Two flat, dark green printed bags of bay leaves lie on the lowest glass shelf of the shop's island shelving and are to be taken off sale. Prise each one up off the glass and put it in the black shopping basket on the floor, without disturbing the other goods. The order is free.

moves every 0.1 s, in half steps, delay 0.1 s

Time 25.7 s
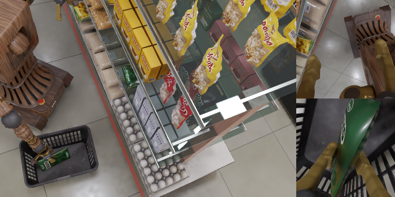C564 R425982353523597490448520583029e387858373 L441802501500600500465500406100e411749573

R497496500500500500540
hold
hold
hold
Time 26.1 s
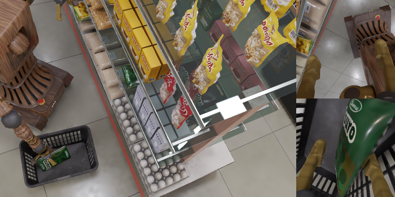C564 R425983353523597490448520583071e387858374 L441802501500600500465500406100e411749573

R494484501
R492464504
R488438503
R485418506
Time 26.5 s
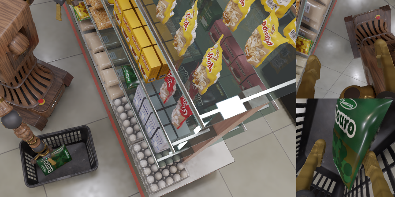C564 R425980353523597490448520583071e388856372 L441802501500600500465500406100e411749573

R481404505
R484400508e535400479
R489392504502498501500
R499384504502494501500
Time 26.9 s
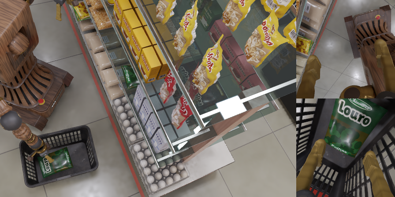C564 R422965354523597490449521583071e393839365 L441802501500600500465500406100e411749573

R506374502500494500500
R512368501500492500500
R512368501
R512368501501492498500
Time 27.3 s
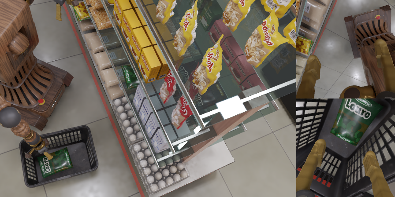C564 R424946355524597491446521581071e396820362 L441802501500600500465500406100e411749573

R510380500
R509396502500494500500
R507426501502496501500
R504456501
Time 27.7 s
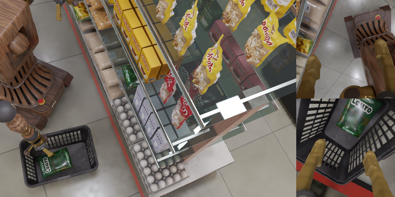C564 R425927355525597492443521580071e395801362 L441802501500600500465500406100e411749573

hold
hold
hold
hold
R513482513500496497472
